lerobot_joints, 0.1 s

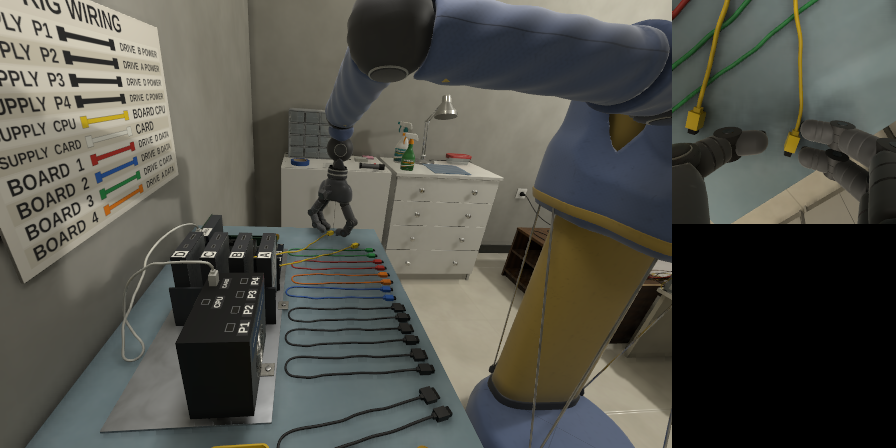R joints 108 78 91 104 74 -3 -144, -240 -830 815, 5 -3 -100, -61 -79 0, 30, tips 0 -27 158, 15 25 160, -15 26 160. Torso joints 684. Base. Camera 622 -898 1231, -91 9 -41, 6 100 7
{"j1.pos": 107.5, "j2.pos": 78.0, "j3.pos": 91.0, "j4.pos": 103.7, "j5.pos": 74.4, "j6.pos": -2.9, "j7.pos": -144.1, "grip.pos": 20, "thumb_x.pos": 0.0, "thumb_y.pos": -27.3, "thumb_z.pos": 158.5, "index_x.pos": 15.2, "index_y.pos": 25.4, "index_z.pos": 160.3, "middle_x.pos": -15.2, "middle_y.pos": 25.8, "middle_z.pos": 160.3, "t1.pos": 684.5, "forward.pos": 0.0, "left.pos": 0.0, "turn_left.pos": 0.0}

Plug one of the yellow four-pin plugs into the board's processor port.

{"j1.pos": 107.7, "j2.pos": 78.0, "j3.pos": 90.9, "j4.pos": 103.5, "j5.pos": 74.2, "j6.pos": -3.0, "j7.pos": -140.9, "grip.pos": 20, "thumb_x.pos": 0.0, "thumb_y.pos": -27.4, "thumb_z.pos": 158.5, "index_x.pos": 15.2, "index_y.pos": 25.7, "index_z.pos": 160.4, "middle_x.pos": -15.2, "middle_y.pos": 25.7, "middle_z.pos": 160.4, "t1.pos": 684.4, "forward.pos": 0.0, "left.pos": 0.0, "turn_left.pos": 0.0}
